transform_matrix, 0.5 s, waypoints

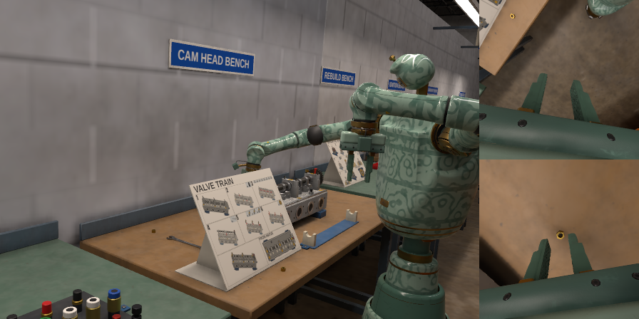R 589 -401 57, 12 6 -99, 39 -92 -1, 28. L 433 363 316, 0 0 -100, -97 26 0, 36. Base. Camera 943 1445 534, -16 -97 -16, -99 15 6
right matrix: 0.913 0.389 0.122 0.589 0.385 -0.921 0.059 -0.401 0.135 -0.007 -0.991 0.057; gripper: 0.028
left matrix: -0.260 -0.966 0.002 0.433 -0.966 0.260 -0.002 0.363 0.002 -0.002 -1.000 0.316; gripper: 0.036
base: 0.000 0.000 0.000

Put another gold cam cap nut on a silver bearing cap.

right matrix: 0.905 0.406 0.127 0.588 0.402 -0.914 0.058 -0.402 0.140 -0.001 -0.990 0.016
left matrix: -0.259 -0.966 0.002 0.433 -0.966 0.259 -0.001 0.362 0.000 -0.002 -1.000 0.317
